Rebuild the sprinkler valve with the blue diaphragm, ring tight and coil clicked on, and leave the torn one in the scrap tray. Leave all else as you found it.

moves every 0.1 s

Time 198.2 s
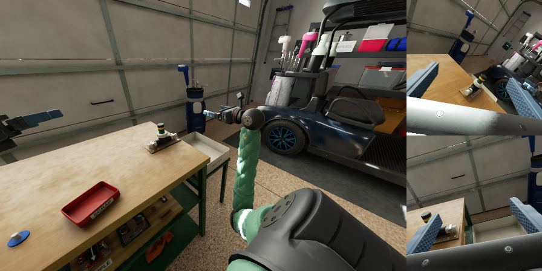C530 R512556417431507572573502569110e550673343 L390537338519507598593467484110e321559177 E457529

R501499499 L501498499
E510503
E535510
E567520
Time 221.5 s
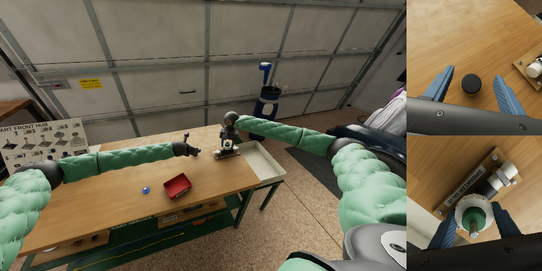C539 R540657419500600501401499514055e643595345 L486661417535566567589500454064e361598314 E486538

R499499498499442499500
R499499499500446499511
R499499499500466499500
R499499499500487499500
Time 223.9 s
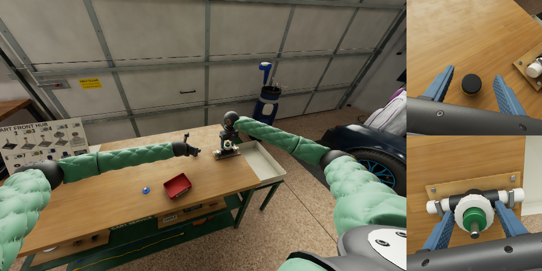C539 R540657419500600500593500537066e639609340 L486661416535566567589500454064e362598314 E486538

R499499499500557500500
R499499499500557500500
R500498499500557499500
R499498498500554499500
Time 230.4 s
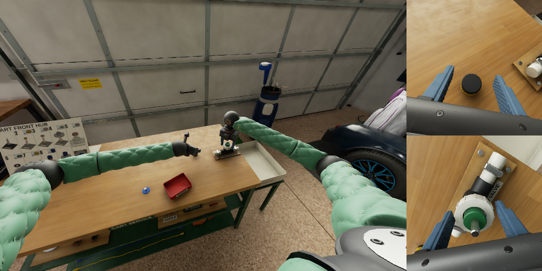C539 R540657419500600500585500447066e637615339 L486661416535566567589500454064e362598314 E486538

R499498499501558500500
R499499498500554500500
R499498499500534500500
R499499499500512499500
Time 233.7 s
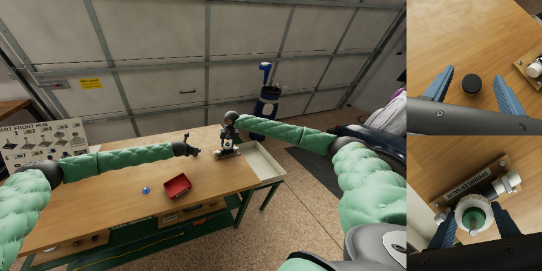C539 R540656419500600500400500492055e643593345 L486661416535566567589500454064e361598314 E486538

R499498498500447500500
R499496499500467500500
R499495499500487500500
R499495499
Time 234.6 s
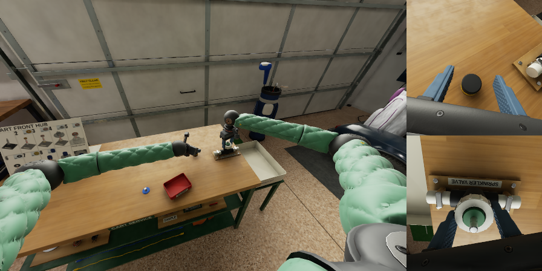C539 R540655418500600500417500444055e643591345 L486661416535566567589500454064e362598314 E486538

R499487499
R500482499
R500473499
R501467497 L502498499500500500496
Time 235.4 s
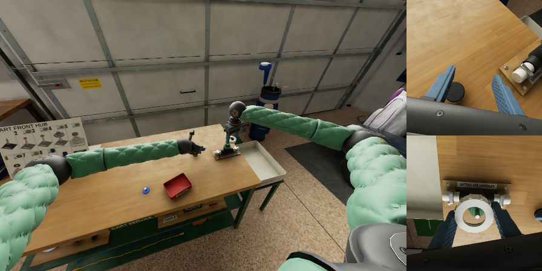C539 R545639412497600505417500444055e652584340 L496657417537566566587500451060e368596319 E486538

R513496480514500511500 L550479501500507500500
R514496478515500511500 L549479501500506500500
R515497474515500510500 L548479501500506499500
R517497472514500510500 L548479500500506499500e538493521
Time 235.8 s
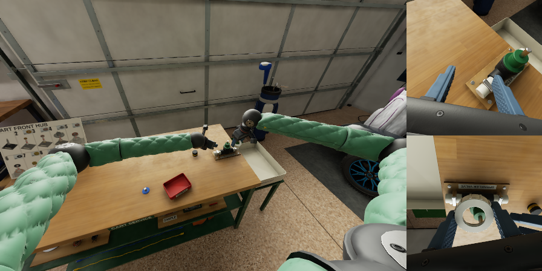C539 R550638403482595525417499444055e667579323 L517649418543566562582500443060e381591330 E486538

R519498471514500510500 L547479501500506500500
R520498469514500511500 L546480501501506500500
R521498469514500511500 L539483501501505500500
R520497470514500510500 L528488499500504500500
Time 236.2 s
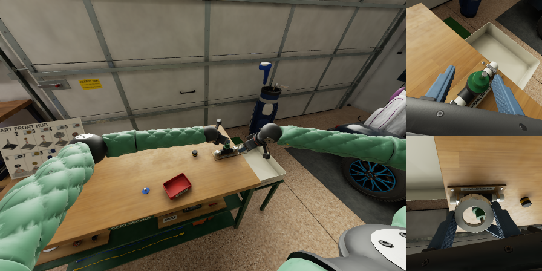C539 R559638392468584544417498444055e681568301 L536642419548566558577500436060e394586337 E486538

R517497473513500509500 L514491500
R512497477510499507500
R507498486506499504500 L499499499
hold
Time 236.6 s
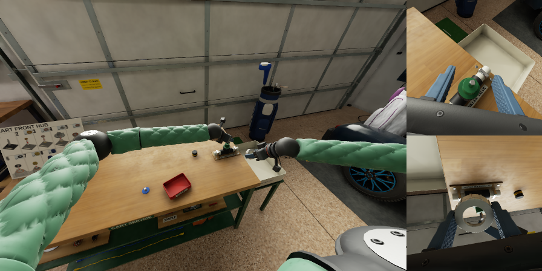C538 R565637383460574555418497443055e687557288 L539640420549566557576500435060e397585339 E486538

R500499499
hold
L499500498500500500485
L499510498
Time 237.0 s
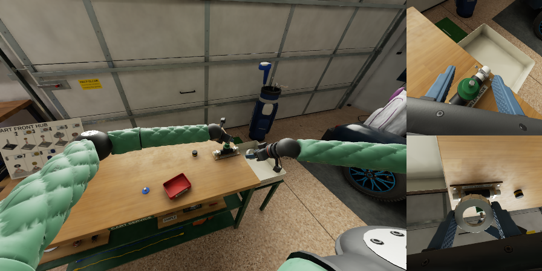C539 R565637383459573555418497443055e687557287 L539640420549566557576500435054e397585339 E486538

L499522498
L500528498
L499524499
L499516498
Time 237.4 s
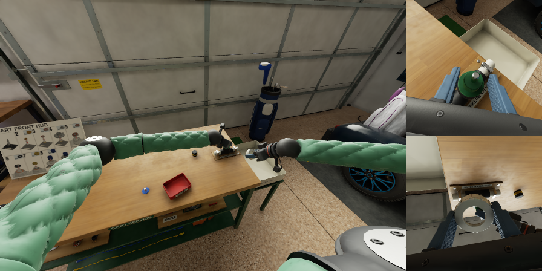C539 R565637383460573555418497443055e687557287 L539651420549566557576500435045e398591338 E486538

L499507498
hold
hold
L500498499500500500480
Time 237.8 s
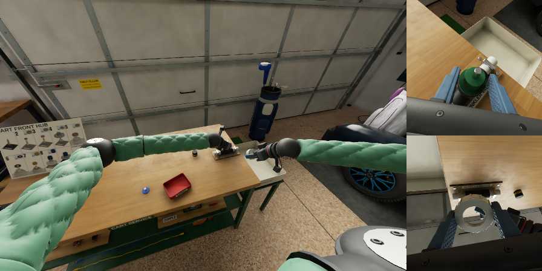C538 R565637383460573555418497443055e687557287 L539653420549566557576500435045e399593338 E486538

hold
hold
hold
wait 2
L499498499500500500493
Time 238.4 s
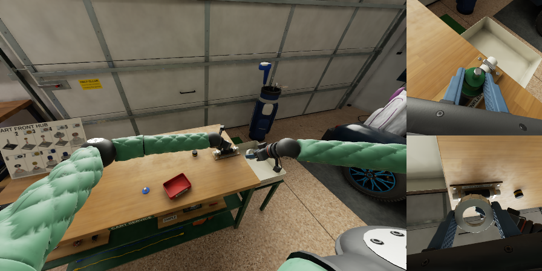C539 R565637383460573555418497443055e687557287 L539653420549566557576500435030e399593338 E486538

L499495499
L499491499
L499488498
L499486498
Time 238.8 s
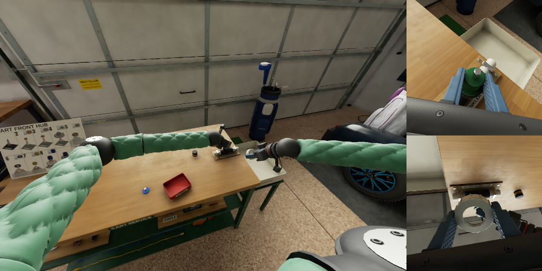C539 R565637383460573555418497443055e687557287 L539650420549566557576500435030e398591338 E486538

L500484499e503496502
L500483499
L499483498
L497484497
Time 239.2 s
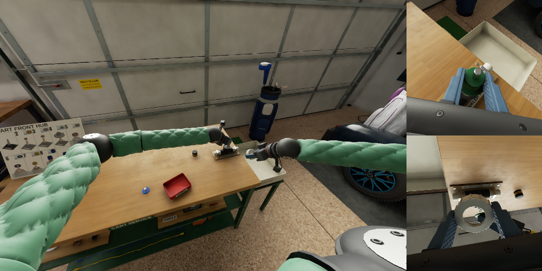C539 R565637383460573555418497443055e687557287 L539643420549566557576500435030e398588339 E486538

L490496487
L482509476
L474520466501499499500
L470525462500498499500
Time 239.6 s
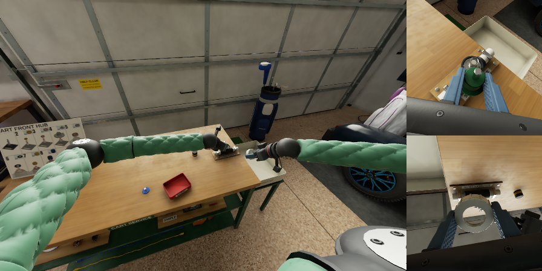C539 R565637383459573555418497443055e687557287 L533647412549566558576500435030e389591334 E486538

L470528461500498500500
L471527462
L471529461500498500500
L472528463500498500500e475529473
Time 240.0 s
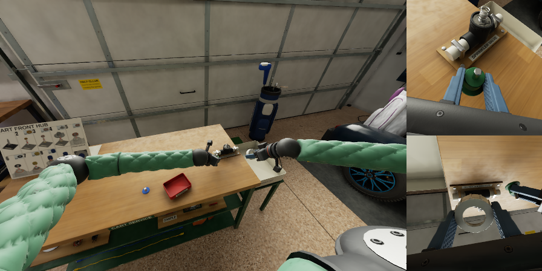C538 R565637383460573555418497443055e688557287 L521659396547565559578500437030e376602324 E486538

L478524470
L483520478
L491516488
L497510496
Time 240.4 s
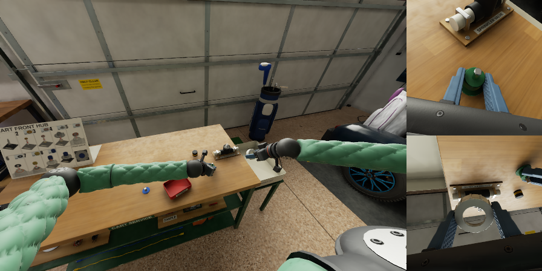C538 R565637383460573555418497443055e688557288 L514669386547566559579500438030e370610316 E486538

L499505499
hold
L500499498
hold
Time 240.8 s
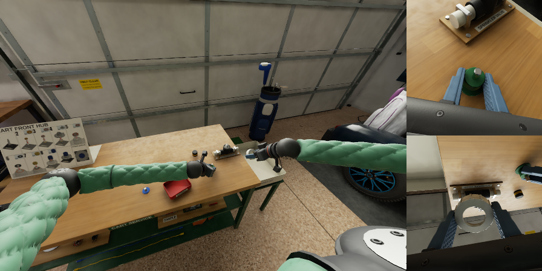C538 R565637383460573555418497443055e688557287 L514670386547566559579500438030e370611316 E486538

L500499499500500500516
hold
hold
hold
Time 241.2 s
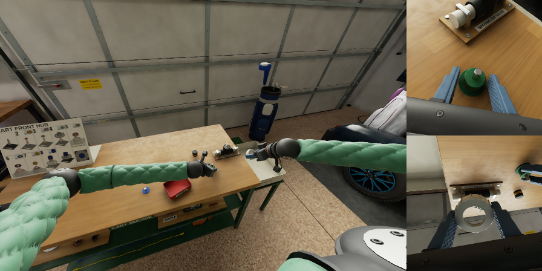C538 R565637383460573555418497443055e688557287 L514671386547566559579500438046e370611316 E486538

L500497500500500500510
L507488508
L515479519
L523474528500501500500
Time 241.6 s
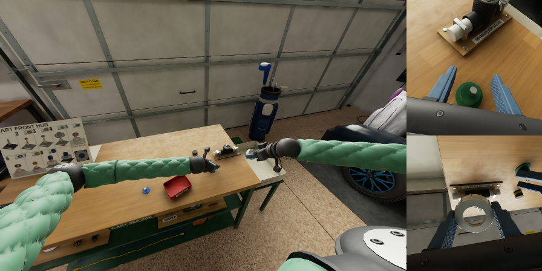C538 R565637383460573555418497443055e688557288 L518665392547566559579500438056e374608319 E486538

L527472535500502500500
L529472537
L529472537500501500500
L528473536501502500500e536480524
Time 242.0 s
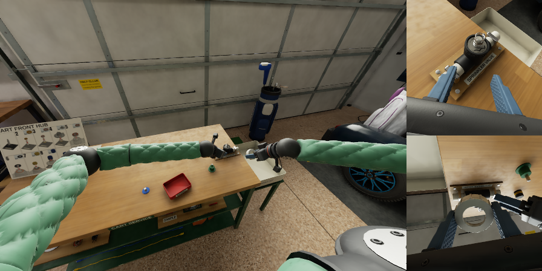C538 R565637383460573555418497443055e687557287 L530655408548566558577500436056e386597331 E486538

L527473535
L524477529
L518482522500501500500
L509491511
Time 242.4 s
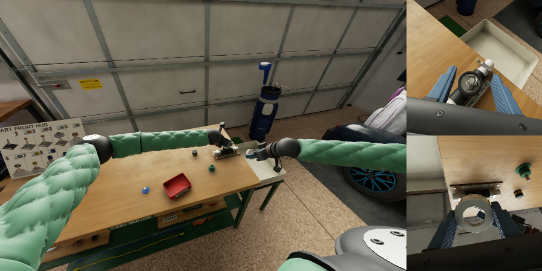C539 R565637383460573555418497443055e687557287 L539647419549566557576500435056e397589338 E486538

L502495503
hold
hold
hold
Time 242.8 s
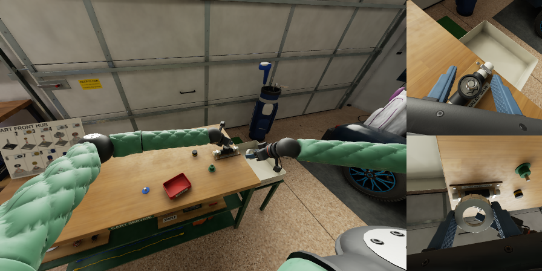C538 R565637383460573555418497443055e687557287 L539646420549566557576500435056e398588339 E486538

hold
L500507498500500500476
L500514499
L499517499
L499513499
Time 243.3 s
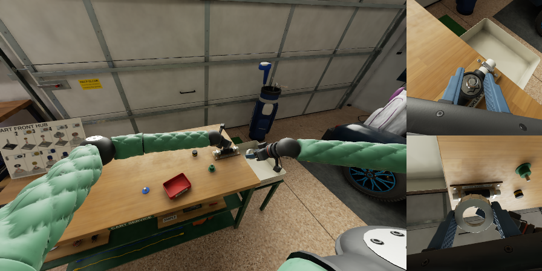C539 R565637383460573555418497443055e687557287 L539651420549566557576500435032e399591338 E486538

L499509498
L500504498
hold
hold
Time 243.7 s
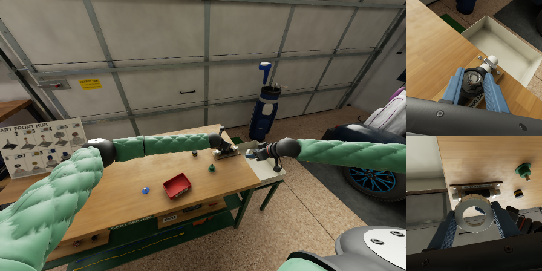C539 R565637383460573555418497443055e687557287 L540654420549566557576500435032e399593338 E486538

L499498499500500500480
hold
hold
hold
hold
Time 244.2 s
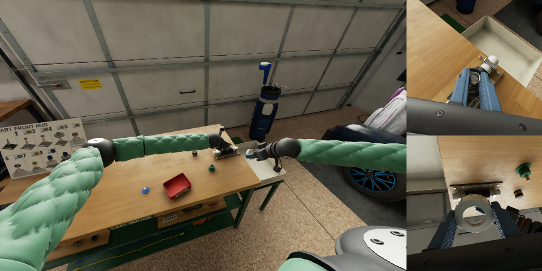C539 R565637383460573555418497443055e687557287 L539654420549566557576500435016e399593338 E486538

L499495498501500500494
L499491498
L499487499
L499484499
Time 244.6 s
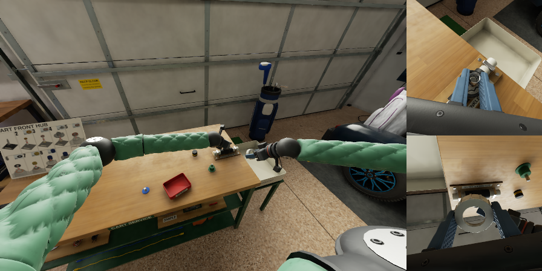C539 R565637383460573555418497443055e687557287 L539651420549566557576500435016e398592338 E486538

L499481499
L497482498
L486494493499499500500
L473507487500498499500e479511489
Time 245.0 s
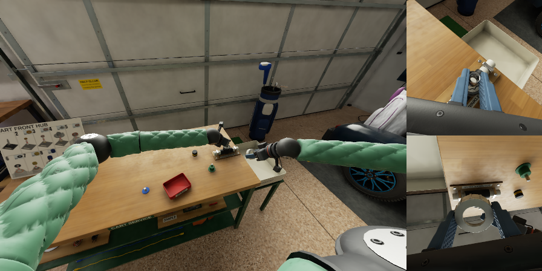C539 R565637383459573555418497443055e687557287 L535647419548566558576500435016e395588338 E486538

L461517483500496499500e470521482
L456522481500495500500e469524479
L455523481500495500500
L455524481500495500500
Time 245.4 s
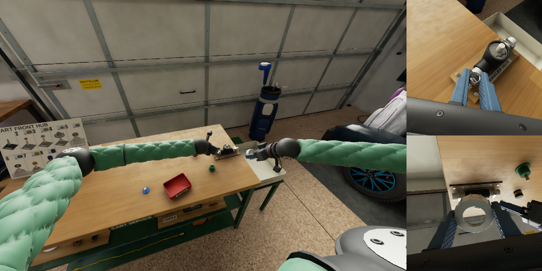C538 R565637383460573555418497443055e688557287 L518657411545565561581500441016e381597329 E486538

L455526480500494500500
L458525482500494500500
L465523485500496500500
L475518489
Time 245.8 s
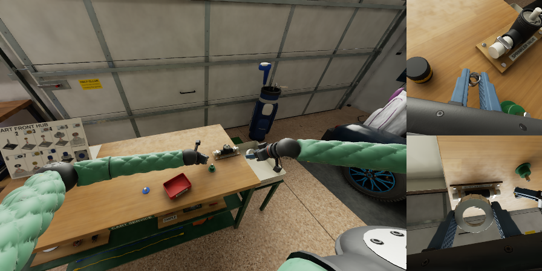C538 R565637383460573555418497443055e688557287 L502667404541565564584500446016e369605318 E486538

L487514494
L496510497
L500505499
hold
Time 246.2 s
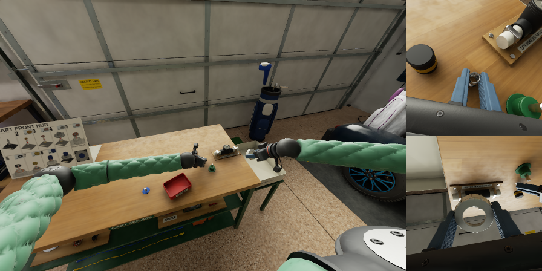C538 R566637383460573555418497443055e688557287 L500671403541565564584500446016e367607315 E486538

L499499499
hold
L499499499500500500516
hold
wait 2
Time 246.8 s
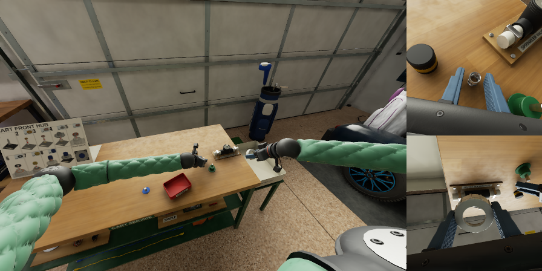C538 R565637383460573555418497443055e688557287 L500671403541566564584500446032e367607315 E486538

L500495499500500500523
L501481499
L503464500
L510452503e506477515
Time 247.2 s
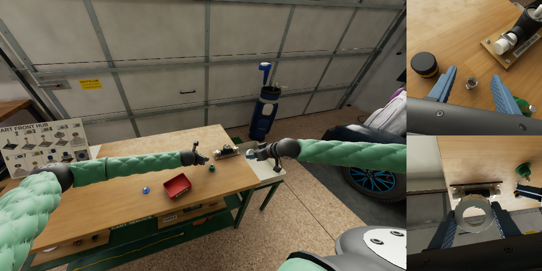C538 R565637383460573555418497443055e688557287 L501664403541566564584500446055e366603317 E486538

L519448507
L530454511500503500500
L539459515500505501500
L545472517499506501500
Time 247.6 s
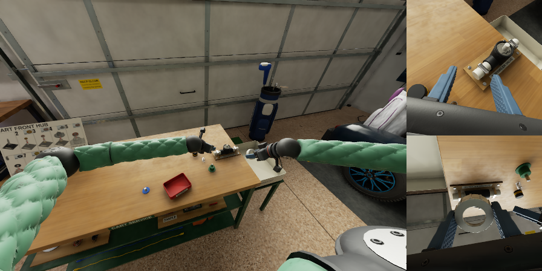C538 R566637383460573555418497443055e688557287 L513645409543566562582500443055e374591326 E486538

L550480519499506500500
L551490520500507500500
L550498519500507500500e550496522
L537509514
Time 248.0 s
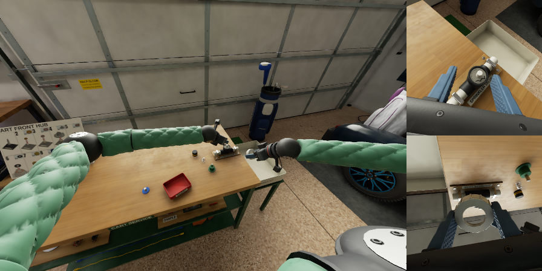C538 R565637383460573555418497443055e687557287 L531641416547567557577500436055e392585337 E486538

L521518507500501500500
L507514502
hold
hold
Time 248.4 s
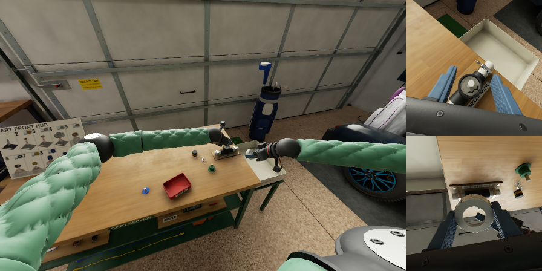C539 R565637383460573555418497443055e687557287 L539646420548567556576500435055e398588339 E486538

hold
L500499499
hold
L500503499500500500470
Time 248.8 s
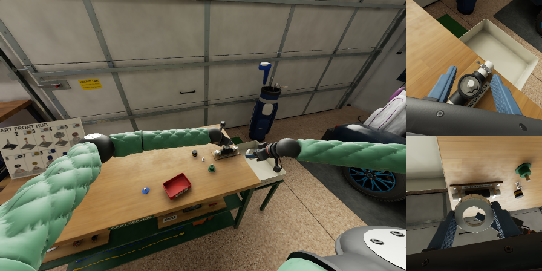C538 R565637383460573555418497443055e687557287 L539646420548567556576500435055e398588339 E486538

L499510498
L499515498
L499515499
L500511499
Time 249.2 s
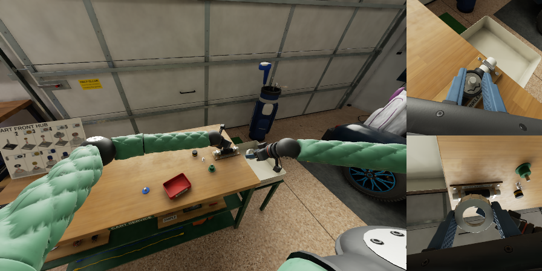C539 R565637383460573555418497443055e687557287 L539652420548567556576500435025e399592338 E486538

L500506499
hold
hold
L499498498500500500482
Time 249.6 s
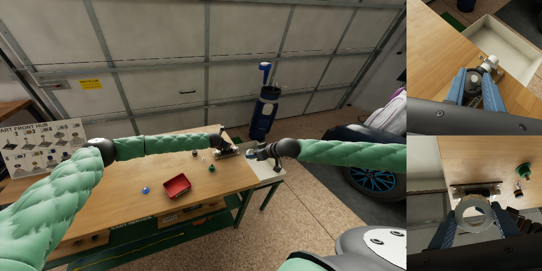C539 R565637383460573555418497443055e687557287 L539654420548567556576500435025e399593338 E486538

hold
hold
L500499499
L500498499
L500495498500500500497
